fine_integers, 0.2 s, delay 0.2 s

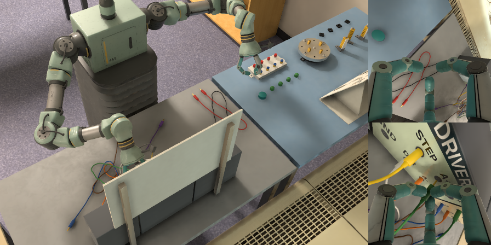R 628 -214 977, 69 -5 -72, 30 -89 34, 9, tips 0 -14 132, 9 5 132, -11 8 133. L 491 448 1088, 55 -9 -83, 82 -12 56, 26, tips 0 21 133, 18 -10 133, -18 -11 133. Base. Camera 1300 -538 2317, -49 37 -79, 57 82 3
62792,-21392,97680,26590,6121,10519,947,0,-1437,13203,920,470,13174,-1119,756,13258,49148,44820,108836,19992,17271,5227,2629,0,2114,13271,1824,-1047,13271,-1843,-1060,13285,0,0,0

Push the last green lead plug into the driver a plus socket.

63520,-21274,97740,26448,5972,10730,0,0,-687,12685,879,392,13158,-337,-259,12470,49160,44821,108831,19990,17268,5229,2641,0,2139,13196,1819,-1037,13278,-1833,-1061,13292,7,0,0
